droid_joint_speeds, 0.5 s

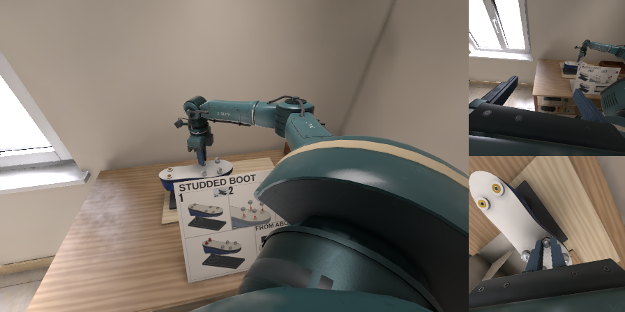R joints 72 61 -78 73 -96 84 -12, 506 -451 179, 1 1 -100, 39 -92 -1, 15. L joints 5 77 68 124 -52 91 -2, 267 311 600, 64 -62 -45, -74 -66 -13, 110. Torso joints 492. Base. Head -54 38. Camera 80 -70 633, 46 -64 -62, -81 -59 0

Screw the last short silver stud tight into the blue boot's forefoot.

[-0.06, 0.00, 0.09, 0.02, -0.05, 0.02, 2.10, 0.91, 0.00, 0.00, 0.00, 0.00, 0.00, 0.00, 0.00, 0.00, 0.000, 0.000, 0.000, 0.000, 0.00, 0.00]
